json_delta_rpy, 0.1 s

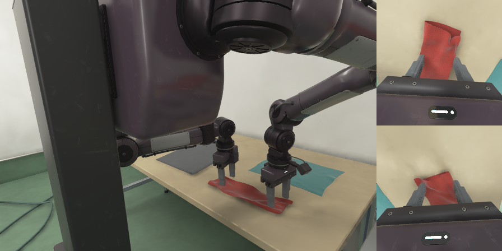R 427 -84 40, 8 1 -100, -99 15 -8, 60. L 422 123 39, 8 0 -100, 98 17 8, 63. Base. Camera -191 -405 455, 61 75 -24, 77 -64 -5

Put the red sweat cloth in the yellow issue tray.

{"right": {"position": {"x": -0.1, "y": 0.7, "z": 0.3}, "rotation": {"roll": 0.2, "pitch": -0.3, "yaw": -2.8}}, "left": {"position": {"x": -0.4, "y": 0.8, "z": -0.2}, "rotation": {"roll": -0.5, "pitch": 0.1, "yaw": 3.1}, "grip": 0.55}}
